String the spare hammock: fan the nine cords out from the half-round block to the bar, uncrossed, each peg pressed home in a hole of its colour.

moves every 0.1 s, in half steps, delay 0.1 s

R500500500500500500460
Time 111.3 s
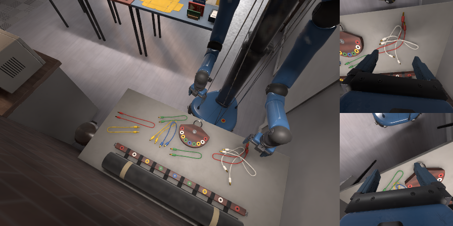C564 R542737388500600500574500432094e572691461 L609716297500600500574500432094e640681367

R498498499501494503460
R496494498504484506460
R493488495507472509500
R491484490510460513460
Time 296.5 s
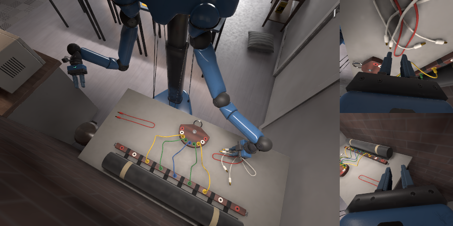C564 R359699387515542411401500483027e406728459 L592753299461592500485494401026e573705366

L492552518507504503500
L491540520511502505500
L494522513
L495508507504500502500
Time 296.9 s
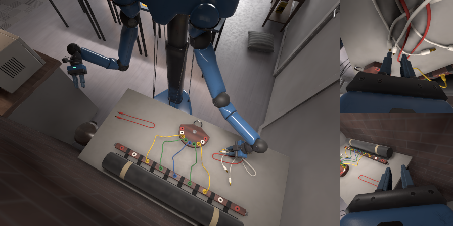C564 R359699387515542411401500483027e406728459 L591763302459591506482499402026e573705366

hold
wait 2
L502500501
hold
hold
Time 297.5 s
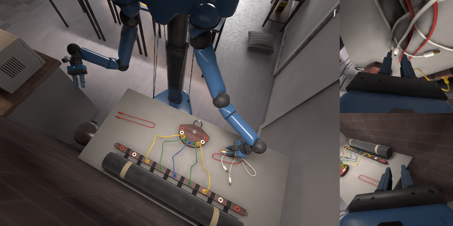C564 R359699387515542411401500483027e406728459 L590764303459591508482500402026e573704366

hold
L527480498493496495500
L548468499488494493500
L537490516496494498500
L513520530507496505500
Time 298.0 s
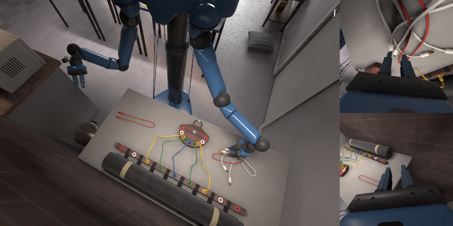C564 R359699387515542411401500483027e406728459 L596760303461592503484496401026e574705368

L501524522508498506500
L498512510
hold
hold
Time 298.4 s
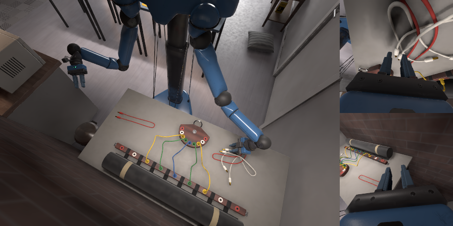C564 R359699387515542411401500483027e406728459 L597764307458591506486500401026e576705369

hold
L500500500
hold
hold
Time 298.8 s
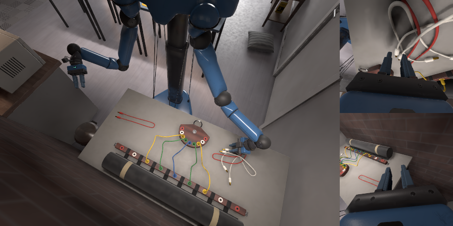C564 R359699387515542411401500483027e406728459 L597764307458591506486500401026e576705369

hold
L518494503500502500500
L532492507501504503500
L532496507501504503500
L520504504500504500500
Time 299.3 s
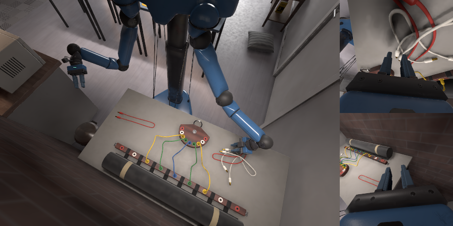C564 R359699387515542411401500483027e406728459 L600763308458590507485500401026e578703368

L510504502
L502502501
L500500500
hold
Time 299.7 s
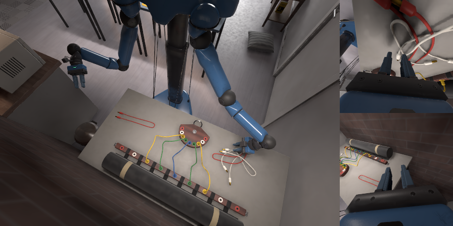C564 R359699387515542411401500483027e406728459 L603764308458590507483500401026e580701367

hold
hold
hold
L502470496498500499500
L504444491497498497500
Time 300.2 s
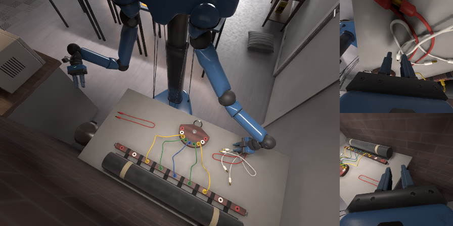C564 R359699387515542411401500483027e406728459 L603763308458590507483500401026e580701367

L509446484493496495500
L510462482492496494500
L508480486493498497500
L503494493
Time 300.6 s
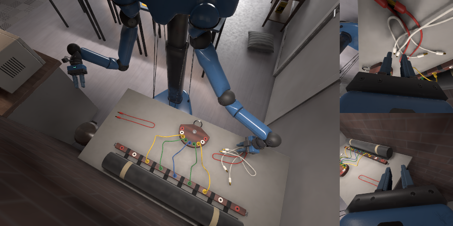C564 R359699387515542411401500483027e406728459 L605753305462592501485495401026e580701368

L503500499500500500500
hold
L500498500
hold
hold
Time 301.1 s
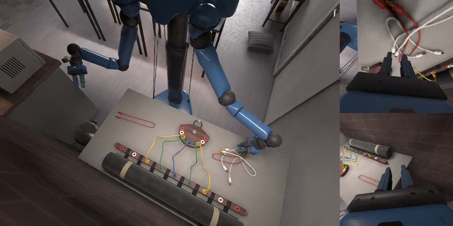C564 R359699387515542411401500483027e406728459 L606752304462592501485495401026e580701368

hold
B497501500
B490506500
B480513499
B471519499
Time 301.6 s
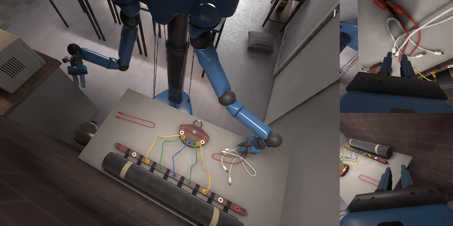C564 R360700387515542411401501483027e408728460 L606752305462592501485495401026e582701369

B464522499
B461524499
B462524498
B467521498
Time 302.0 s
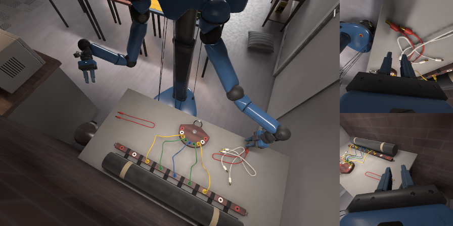C564 R375699398515542411401500484027e422728470 L622752315462592501485495401026e596701378

L494500498 B474516499
B484510500
hold
hold
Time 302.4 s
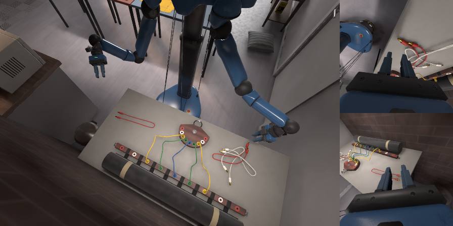C564 R388699406514542410401500484027e435728478 L633752322461592501485494401026e608701385

hold
hold
hold
hold
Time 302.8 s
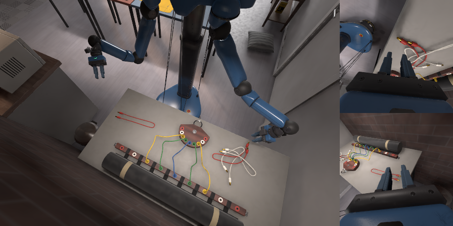C564 R386700405515542411401501484027e434728477 L632752321462592501484495401026e607701385

hold
hold
hold
hold
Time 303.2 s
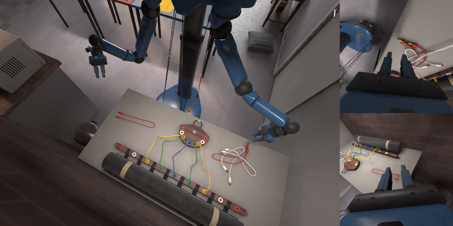C564 R387699406514542410401500484027e434728478 L633752322462592501485495401026e608701385

L476502494502502501500
L452504486
L423506476502504501500
L403508471504506502500
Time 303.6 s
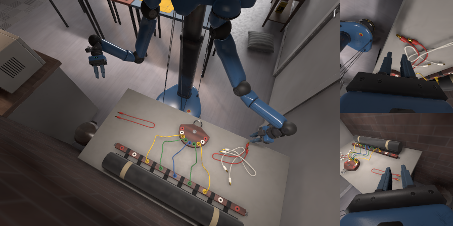C564 R387699406514542411401500484027e434728478 L627753320461592502484495401026e605702384

L388512467504506502500
L381514464503504503500
L380514461503504503500
L384518465504506502500
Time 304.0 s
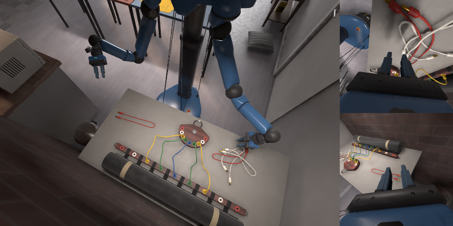C564 R387699406514542411401500484027e434728478 L604755313460592506480498402026e593706382

L403522471504506502500
L427524477
L456522485501502503500
L481520494
